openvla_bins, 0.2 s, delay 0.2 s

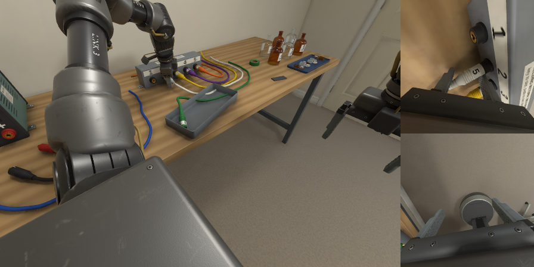R 344 33 363, 0 72 70, 62 55 -57, 110. L -147 -260 803, -1 45 89, -5 -89 45, 57. Camera 1227, 0 -72 -70

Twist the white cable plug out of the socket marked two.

128 128 128 128 128 128 255 128 128 128 129 134 132 161
